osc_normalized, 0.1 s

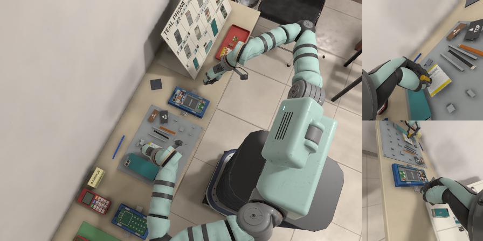R 419 -240 66, 0 0 -100, 79 61 0, 0, tips 27 68 75, 17 70 105, 4 33 53. L 522 146 33, 0 0 -100, -100 1 0, 4, tips 12 -31 104, 21 -48 106, 5 -47 105. Base. Camera 309 306 1257, 13 -26 -96, -91 -42 0

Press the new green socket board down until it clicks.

[0.000, 0.000, 0.000, 0.000, 0.000, 0.000, 1.00, 0.000, 0.000, 0.000, -0.001, 0.012, 0.004, 0.000, 0.000, 0.000, -0.002, 0.002, 0.032, 0.000, 0.000, 0.000, 1.00, -0.003, 0.018, 0.011, 0.003, -0.007, 0.003, 0.001, -0.010, 0.004, 0.000, 0.000, 0.000]
